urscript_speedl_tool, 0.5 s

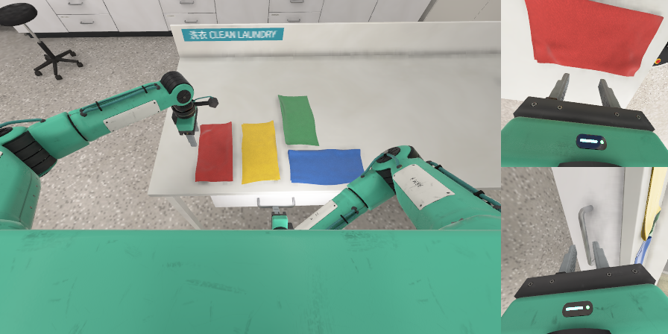R 93 761 235, 0 64 77, -1 -77 64, 32. L -202 602 473, 0 100 0, 3 0 -100, 58. Base. Head 0 60. Camera 1493, 0 87 50, 100 0 0

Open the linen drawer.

speedl(in_tool([-0.006, 0.001, 0.039, 0.00, 0.00, 0.00]), a=5) # right
rq_move(180) # right
speedl(in_tool([0.000, 0.000, 0.000, 0.00, 0.00, 0.00]), a=5) # left
rq_move(120) # left
set_base([0.000, 0.000, 0.000])
set_head([0.00, 0.00])
